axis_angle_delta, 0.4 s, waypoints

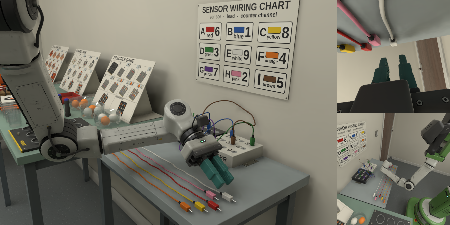R 748 -192 50, 8 -84 -54, 100 9 0, 21. Base. Camera 289 -680 418, 50 82 -28, 85 -52 0

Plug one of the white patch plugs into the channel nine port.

position: 0.7 -0.4 -2.6; rotation: 0.00 -0.02 1.00 0.8; gripper: 2.8
